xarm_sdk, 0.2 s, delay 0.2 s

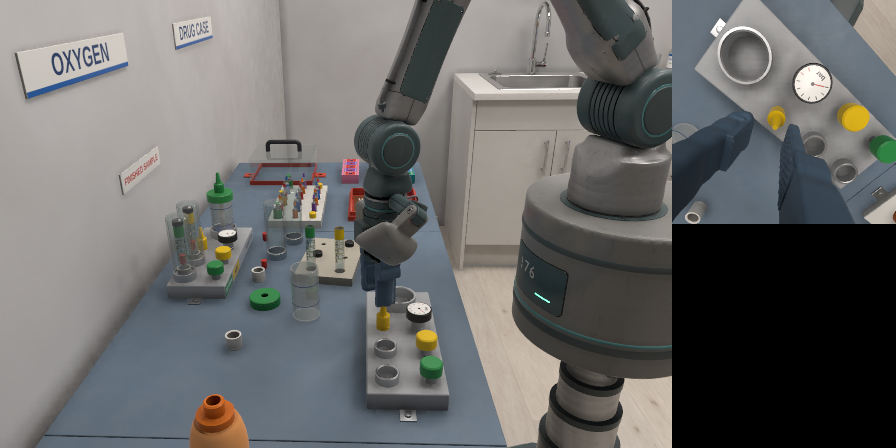R 472 47 97, 0 0 -100, -15 99 0, 31. Base. Camera 722 763 549, -22 -89 -40, -97 24 -2
arm.set_servo_cartesian([472.5, 47.5, 96.9, 179.9, 0.0, -171.5])
arm.set_gripper_position(296)
base.move(0.0, 0.0, 0.0)

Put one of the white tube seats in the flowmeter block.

arm.set_servo_cartesian([549.5, 29.6, 108.9, 180.2, -0.3, -161.6])
arm.set_gripper_position(343)
base.move(0.0, 0.1, 0.0)
